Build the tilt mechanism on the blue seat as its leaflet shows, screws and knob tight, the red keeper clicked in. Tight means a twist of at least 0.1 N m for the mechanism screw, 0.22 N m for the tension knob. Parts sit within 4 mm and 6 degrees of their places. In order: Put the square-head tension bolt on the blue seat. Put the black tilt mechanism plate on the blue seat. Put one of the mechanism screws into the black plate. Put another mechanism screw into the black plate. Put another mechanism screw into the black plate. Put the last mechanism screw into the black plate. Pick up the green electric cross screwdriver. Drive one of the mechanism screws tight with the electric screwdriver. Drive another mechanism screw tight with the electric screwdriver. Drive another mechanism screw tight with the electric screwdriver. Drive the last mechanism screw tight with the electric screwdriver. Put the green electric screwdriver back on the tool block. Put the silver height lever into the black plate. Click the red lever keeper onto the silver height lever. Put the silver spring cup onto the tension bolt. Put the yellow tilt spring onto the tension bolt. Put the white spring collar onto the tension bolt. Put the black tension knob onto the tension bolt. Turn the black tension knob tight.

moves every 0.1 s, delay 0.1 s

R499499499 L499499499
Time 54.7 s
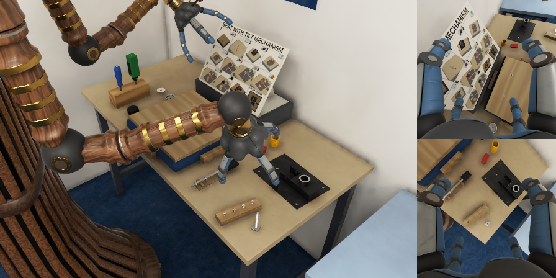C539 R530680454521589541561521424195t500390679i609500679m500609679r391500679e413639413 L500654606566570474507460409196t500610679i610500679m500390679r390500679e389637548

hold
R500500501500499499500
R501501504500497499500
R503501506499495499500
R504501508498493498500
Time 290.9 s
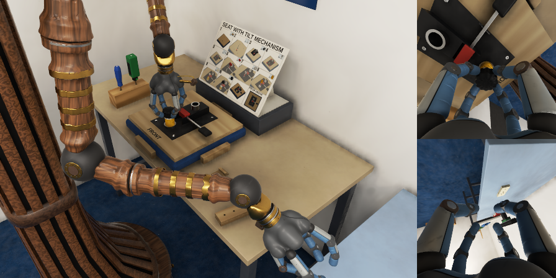C539 R569708378568567470571430503053t500463679i536500679m500536679r463500679e419653421 L458708556499600499556500417050t500534678i534499679m500464679r465500679e433556616

Lt500502500i502500500m500499500r498500500
L498500500t500503500i502500500m500498500r498500500
Lt500506500i508500499m500493499r493500499
Lt500506500i507500500m500493499
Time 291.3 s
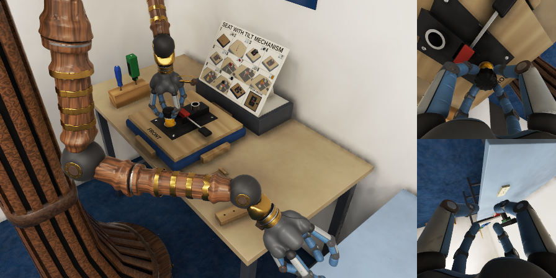C539 R569708378568567470571430503053t500463679i536500679m500536679r463500679e419653421 L458708556499600498556499417057t500538678i537499678m500461679r462500679e433556616

Lt500505501m500495500r495500500
Li502501501m500499501
L499499500500492500500
L499499500501477500500m500501500
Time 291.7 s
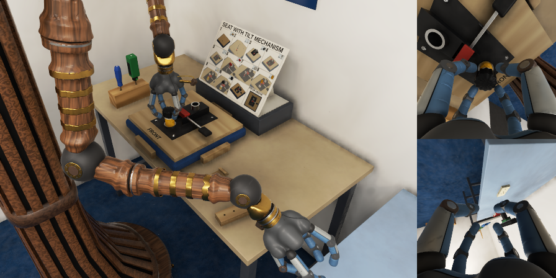C539 R569708378568567470571430503053t500463679i536500679m500536679r463500679e419653421 L458708556499600498560499420066t500543679i543500679m500457679r457500679e432557617

L498500500501463500500
L497500500500453501500
L498500501500449501500
L499500501501448500500
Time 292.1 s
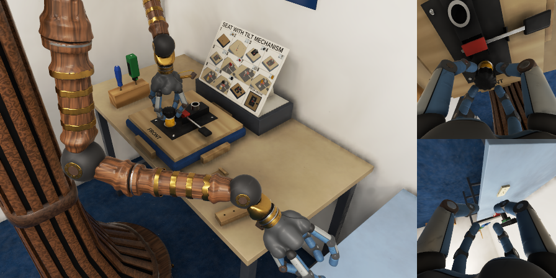C539 R569708378568567470571430503053t500463679i536500679m500536679r463500679e419653421 L458708556498600498597501474066t500543679i543500679m500458679r457500679e421568624

L499500500501448500500
L499500499501448500500e472529508
L498500500501448501500
L498500500501448501500
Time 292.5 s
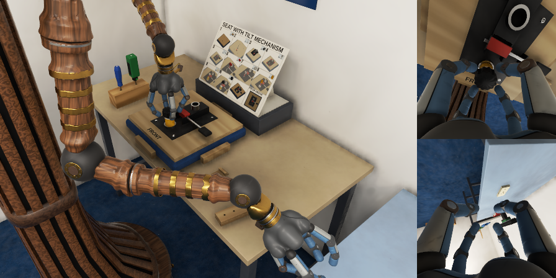C539 R569708378568567470571430503053t500463679i536500679m500536679r463500679e419654421 L458708556498600498586502552066t500543679i543500679m500458679r457500679e407581628

L499500500501448500500
L499500500501448500500
L499499500501448501500
L499499499501448501500
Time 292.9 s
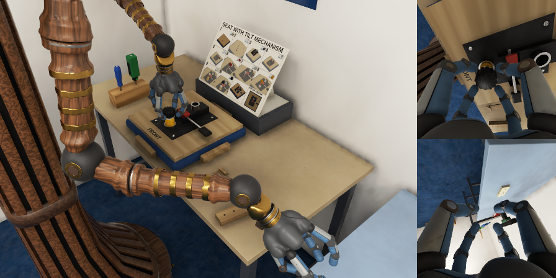C539 R569708378568567470571430503053t500463679i536500679m500536679r463500679e419654421 L458708556498600498522502597066t500543679i543500679m500458679r457500679e393597627

L499500499501448500500
L499500499501448500500
L498500500501448501500
L498500500501448501500
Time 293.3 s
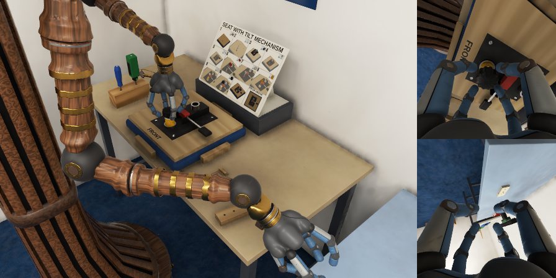C539 R569708378568567470571430503053t500463679i536500679m500536679r463500679e419654421 L458708556499600498445501584066t500543679i543500679m500458679r457500679e379613620

L499500500502448501500
L499500500502448501500e478533473
L499500499501448500500
L499500499501448500500
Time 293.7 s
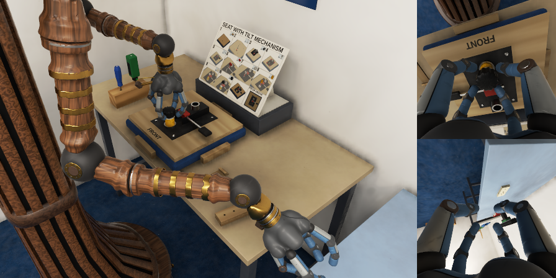C539 R569708378568567470571430503053t500463679i536500679m500536679r463500679e419654421 L458708556499600498402499519066t500543679i543500679m500458679r457500679e368628608

L499500500501448501500
L499500500501448501500
L499500499502448501500
L499500499502448501500
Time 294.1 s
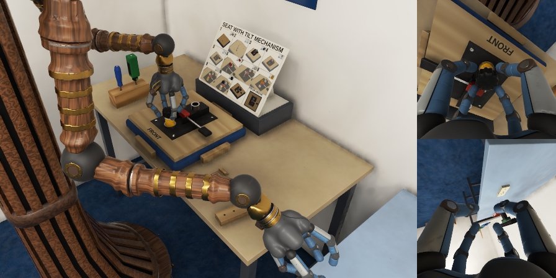C539 R569708378568567470571430503053t500463679i536500679m500536679r463500679e419654421 L458708556498600498418497442066t500543679i543500679m500458679r457500679e360642589

L499499500502451500500
L499499500501458500500
L499500499501471500500
L499500500501487500500
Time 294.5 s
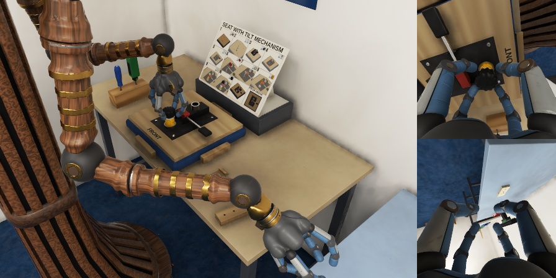C539 R569708378568567470571430503053t500463679i536500679m500536679r463500679e419654421 L458708556499600498468498405066t500543679i543500679m500458679r457500679e356649572

hold
hold
hold
Lt500495500i495500500m500505500r505500500
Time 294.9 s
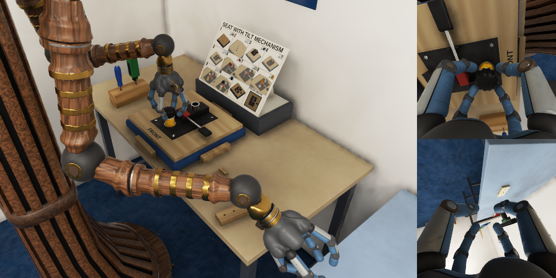C539 R569708378568567470571430503053t500463679i536500679m500536679r463500679e419654421 L458708556499600498470498405066t500543679i543500679m500458679r457500679e356649572

hold
Lt500495500i495500500m500505500r505500500
Lt500495500i495500500m500506500r505500500
Lt500495500i495500500m500506500r505500500
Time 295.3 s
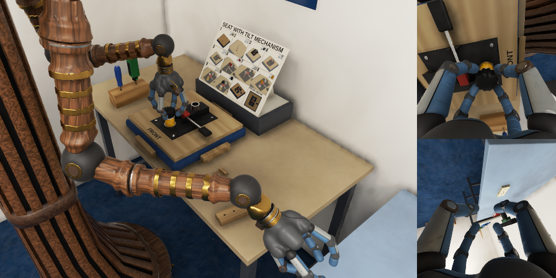C539 R569708378568567470571430503053t500463679i536500679m500536679r463500679e419654421 L458708556499600498470498405054t500536679i537500679m500463679r463500679e356649572

Lt500495500i494500500m500506500r505500500
Lt500495500i494500500m500500499r501500500
Lt500500499i494500500
Lt500496498i495500497m499508497r507500497
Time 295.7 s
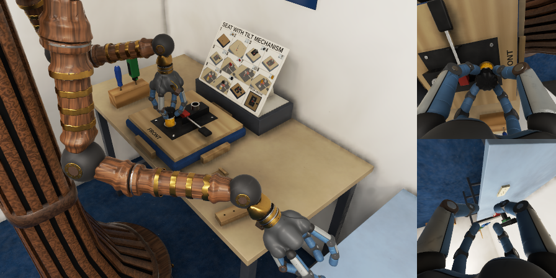C539 R569708378568567470571430503053t500463679i536500679m500536679r463500679e419654421 L458708556499600498470498405050t500533679i532500680m500464679r464500680e356649572

Lt500490495i487500493m500518493r516500493
Lt500485493i480500489m500525489r524500489
Lt500484493i479500489m500524489r524500489
L498499500500508500500
L498499500500524500500
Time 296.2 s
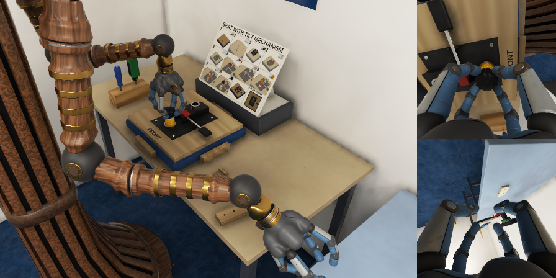C539 R569708378568567470571430503053t500463679i536500679m500536679r463500679e419654421 L458708556499600499466498406045t500532678i531500678m500467679r466500679e357649573

L499499500499538500500
L499499500499548499500e511477547
L499499500499552499500
L499499500498553499500
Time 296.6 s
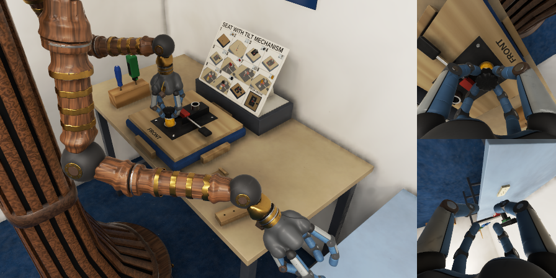C539 R569708378568567470571430503053t500463679i536500679m500536679r463500679e419653421 L458708556498600500414498449045t500532678i531500678m500467679r466500679e361640592

L499499500498554499500
L499499500498554499500
L499499500498553499500
L499499499498553499500
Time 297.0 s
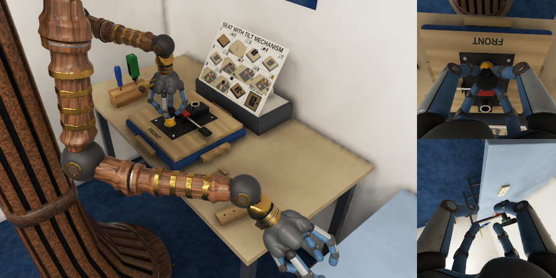C539 R569708378568567470571430503053t500463679i536500679m500536679r463500679e419653421 L458708556498600499404498528045t500532679i531501678m500467679r466500679e370626609

L499499499498554499500
L500499499498554499500
L500499499498554499500e530462524
L500499498498553499500
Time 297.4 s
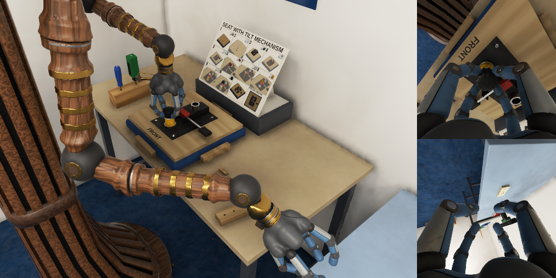C539 R569708378568567470571430503053t500463679i536500679m500536679r463500679e419654421 L458708557498600500456500590045t500532679i531501678m501467679r466500679e383610622

L500499498498553499500
L500499498498554499500i479498490m498523490
L500499498498554499500
L500499498498554500500
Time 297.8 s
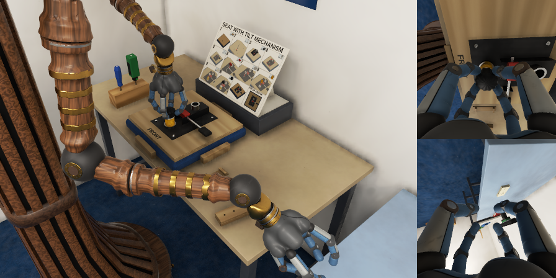C539 R569708378568567470571430503053t500463679i536500679m500536679r463500679e419654421 L458708557499600500536500593045t500532678i532500678m501467679r467500679e396594627

L500499498498553500500
L499499498498553500500e533464499
L499499498498554499500
L499500497498554500500
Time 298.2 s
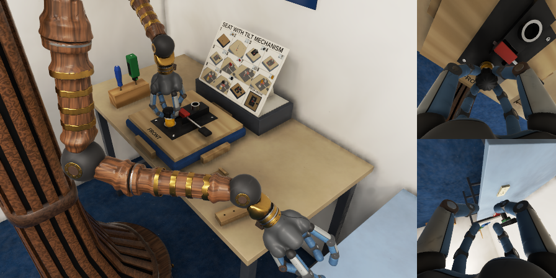C539 R569708378568567470571430503053t500463679i536500679m500536679r463500679e419654421 L458708557499600500593501537045t500531678i531500678m501467679r466500679e411578627

L499499497498554500500
L498499498498553500500
L498500498498553499500
L498500498498554499500
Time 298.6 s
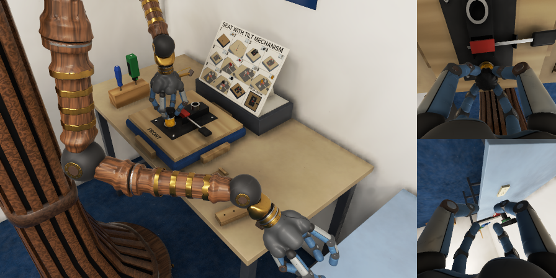C539 R569708378568567470571430503053t500463679i536500679m500536679r463500679e419654421 L458708556499600499591500458045t500531678i531500678m501467679r466500679e424565622

L498499498499550500500
L498499498499543500500
L498499498499530500500
L498499499499514500500
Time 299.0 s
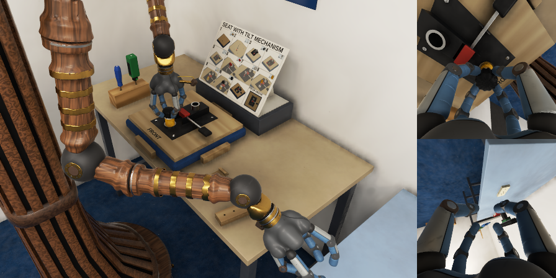C539 R569708378568567470571430503053t500463679i536500679m500536679r463500679e419654421 L458708556499600499547500412045t500531678i531500678m500466679r466500679e435555615

hold
hold
hold
Lt500493497i489500495m499513495r512500495
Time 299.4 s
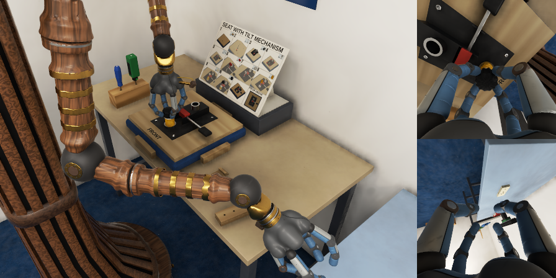C539 R569708378568567470571430503053t500463679i536500679m500536679r463500679e419654421 L458708556499600499544500410047t500532679i532500679m500466680r465499679e436554614

Lt500499500i499500500m500501500r501500500
Lt500501500i501500500m500499500r499500500
Lt500502500i501500500m500499500r499500500
Lt500502499i502500499m500499499r498500499
Lt500503499i502500499m500498499r498500499
Lt500508500i509500500m499492499r492500500
Lt500508500m499492499r494501500
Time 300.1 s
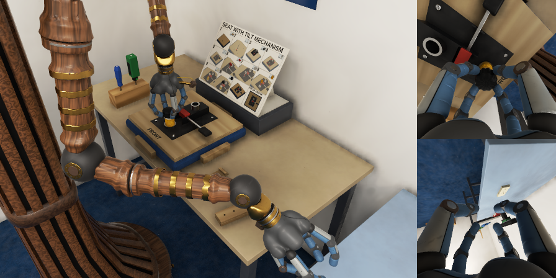C539 R569708378568567470571430503053t500463679i536500679m500536679r463500679e419654421 L458708556499600499545499411054t500535678i535499678m501462679r463499679e435555615

Lm499495499
Lt500502500m500499500
L498500500500491500500i501501500
L498500500500476500500
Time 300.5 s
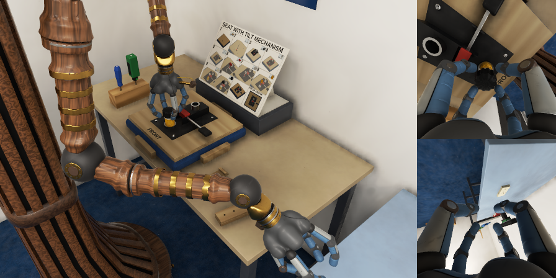C539 R569708378568567470571430503053t500463679i536500679m500536679r463500679e419654421 L458708556499600499546499411066t500542678i543499679m500456679r457500679e434555615

L498500501500463500500m500501500
L498499501501453500500
L498500500501448501500e472528516
L499500500501447501500
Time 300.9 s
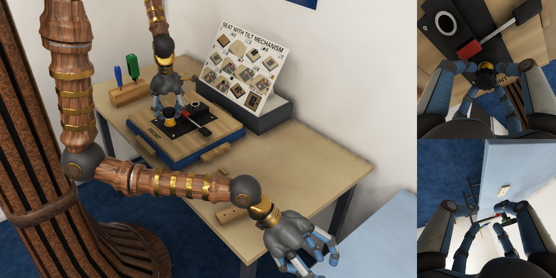C539 R569708378568567470571430503053t500463679i536500679m500536679r463500679e419653421 L458708556499600498589501454066t500542678i543500679m500457679r457500679e423566623

L500500500501447500500
L499500499501447500500
L498499499501447500500
L499499500501448500500
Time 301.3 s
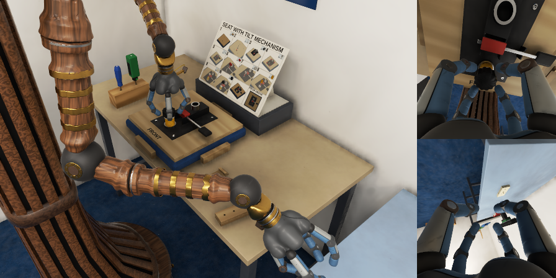C539 R569708378568567470571430503053t500463679i536500679m500536679r463500679e419653421 L458708556498600498594502533066t500542678i543500679m500457679r457500679e409580627

L499500500501448500500
L499500500501447500500e471533499
L498500500501447501500
L498500500501447501500
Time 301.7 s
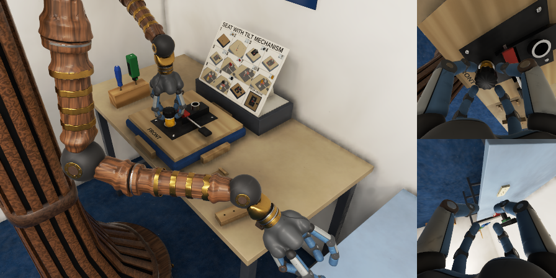C539 R569708378568567470571430503053t500463679i536500679m500536679r463500679e419654421 L458708556499600498541502591066t500542678i543500679m500457679r457500679e395595627

L499500499501447500500
L499500499501447500500
L499500499501447501500
L499500500501447501500
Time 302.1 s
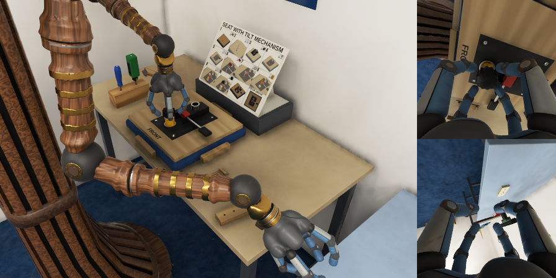C539 R569708378568567470571430503053t500463679i536500679m500536679r463500679e419654421 L458708556499600498461501592066t500542678i543500679m500457679r457500679e381611621

L499500500501447500500
L499500500501448500500
L499500499501448501500e478532470
L499500499502447501500
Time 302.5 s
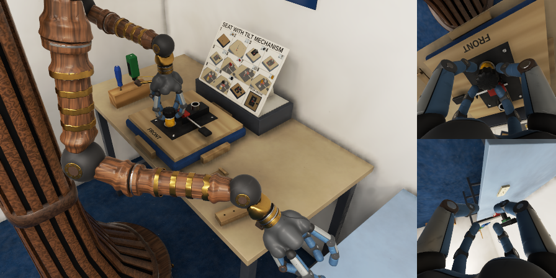C539 R569708378568567470571430503053t500463679i536500679m500536679r463500679e419654421 L458708556499600498406500535066t500542678i543500679m500457679r457500679e369627609

L499500500502447501500
L499500500501447500500
L498500499501447500500
L498499499502447501500
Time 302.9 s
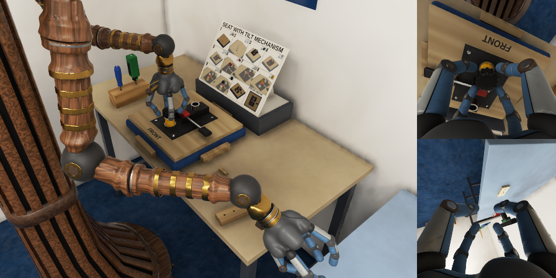C539 R569708378568567470571430503053t500463679i536500679m500536679r463500679e419654421 L458708556499600498410498456066t500542678i543500679m500457679r457500679e360641590

L499499500502451501500
L499500500501458501500
L499500500501471500500
L499500500501487500500
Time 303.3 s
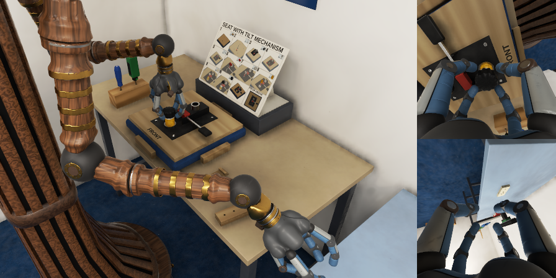C539 R569708378568567470571430503053t500463679i536500679m500536679r463500679e419654421 L458708556499600498460497409066t500542678i543500679m500457679r457500679e357649574

hold
hold
hold
Lt500496500i495500500m500505500r505500500
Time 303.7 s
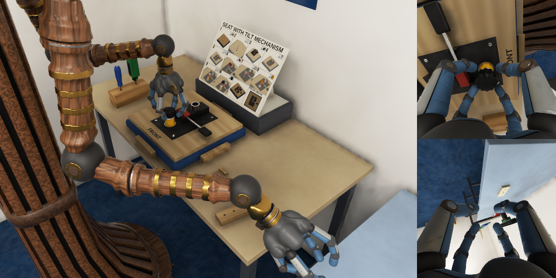C539 R569708378568567470571430503053t500463679i536500679m500536679r463500679e419654421 L458709556499600498465498406066t500542678i543500679m500457679r457500679e357649573

hold
Lt500496500i495500500r505500500
Lt500496500i495500500m500505500r505500500
Lt500496500i495500500m500505500r505500500
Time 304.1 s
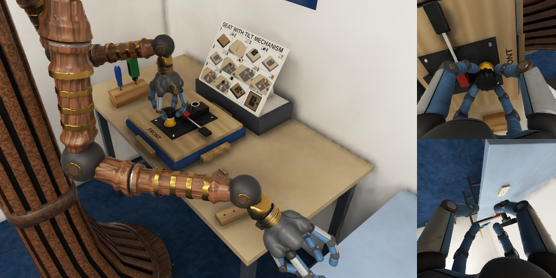C539 R569708378568567470571430503053t500463679i536500679m500536679r463500679e419654421 L458708556499600499465498406057t500538678i538500679m500462679r462500679e357649573

Lt500496500i495500500m500505500r505500500
Lt500496501i495500500m499500500r500499500
Lt500496501i499500500m500499500
Lt500498498i494500497m500507497r507500497
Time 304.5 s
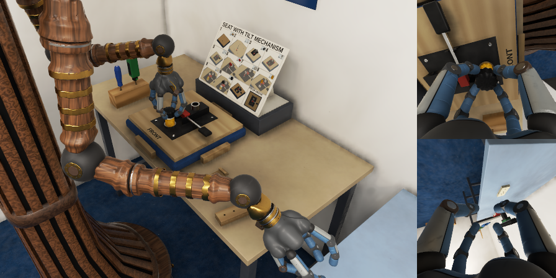C539 R569708378568567470571430503053t500463679i536500679m500536679r463500679e419654421 L458708556499600499465498406050t500534679i534500680m500464679r464500679e357649573

Lt500493495i486500493m500517493r517500493
Lt500488493i479500490m500524489r524500489
Lt500486494i479499490m500523490r524499489
L499499500500508500500t500487494m500522490
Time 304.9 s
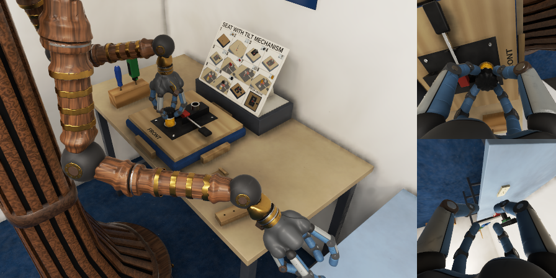C539 R569708378568567470571430503053t500463679i536500679m500536679r463500679e419654421 L458709556499600499465498406047t500533678i532501678m500467678r466501678e357649573

L499499500500523499500
L499499499499537499500
L499499500499546499500
L499499500499551499500
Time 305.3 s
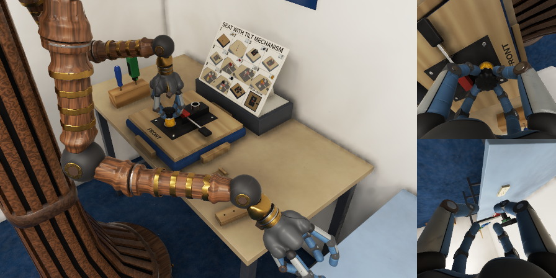C539 R569708378568567470571430503053t500463679i536500679m500536679r463500679e419654421 L458709556499600499430498428046t500532678i532500678m499466678r466501678e359643586

L499499500498552499500
L499499500498552499500e520469545
L499499499498552499500
L499499499498552499500
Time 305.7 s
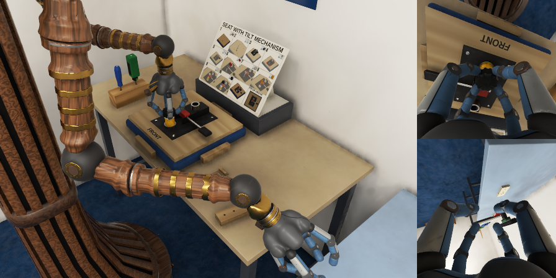C539 R569708378568567470571430503053t500463679i536500679m500536679r463500679e419654421 L458709556499600499400499500046t500532678i532500678m499467678r466501678e368630606

L499499499498551499500i480500490m502521490r522497490
L499499499498551499500
L500499499498552499500
L500499499498552499500
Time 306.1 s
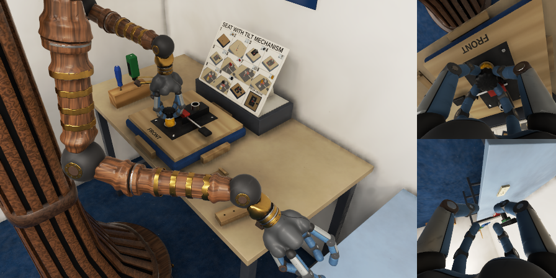C539 R569708378568567470571430503053t500463679i536500679m500536679r463500679e419654421 L458709556499600499429500571046t500532678i532501678m500467678r466501678e379615619

L499499498498552499500
L499499498498552499500
L500499498498552500500
L500499498499552500500e533463509
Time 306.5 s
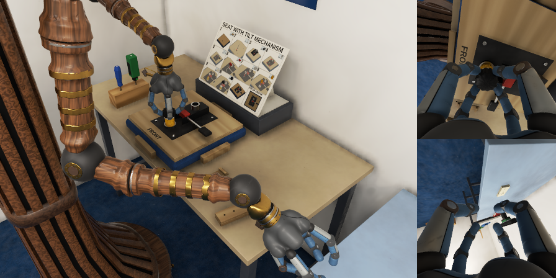C539 R569708378568567470571430503053t500463679i536500679m500536679r463500679e419654421 L458709557499600499502501600046t500532678i532501678m500467678r466501678e392599626

L499499498498552499500
L499499498498552500500
L499499498498552500500
L499499498498552500500
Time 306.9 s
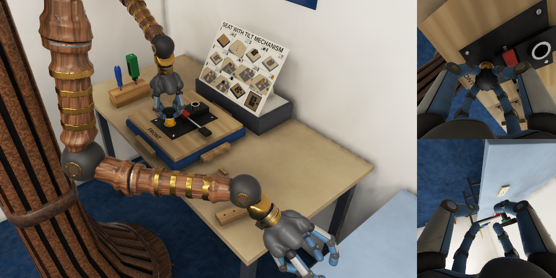C539 R569708378568567470571430503053t500463679i536500679m500536679r463500679e419654421 L458709556499600500573501569046t500532677i532501678m501466678r467500678e406584627

L498499498498552500500i478499490m499522490
L498499498498552499500e532466492
L498499498498551499500
L498499498499552500500
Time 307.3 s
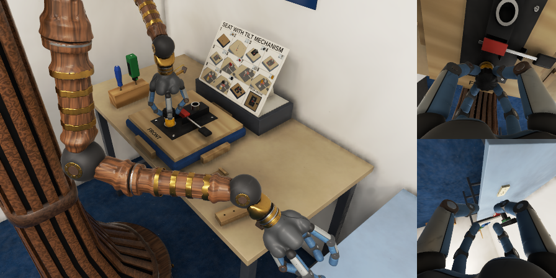C539 R569708378568567470571430503053t500463679i536500679m500536679r463500679e419653421 L458709556499600499600501496046t500532677i532501678m501466679r467500678e420569624

L498499499499552500500
L499499499499548500500
L498499499499542500500
L498499499499529500500
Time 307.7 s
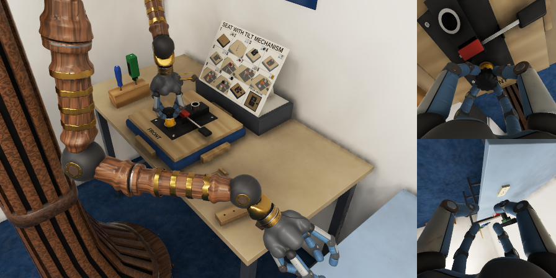C539 R569708378568567470571430503053t500463679i536500679m500536679r463500679e419653421 L458709556499600499570500429046t500532677i532500678m500466679r467500678e432558617

L498499499499513500500
hold
hold
Lt500491496i484499493m500517493r517499493
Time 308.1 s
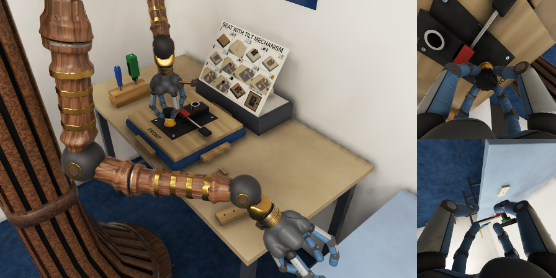C539 R569708378568567470571430503053t500463679i536500679m500536679r463500679e419653421 L458709556499600499555500416046t500532677i532500678m500466679r466500678e434556615

Lt500497499i494500498m500506498r506500498
Lt500501500i501500500m500499500r499500500
Lt500501500i501500500m500499500
Lt500502500i501500500m500499500r499500500
Lt500502500i502500500m500499500r498500500
Lt500506500i507500499m500495499r494500499
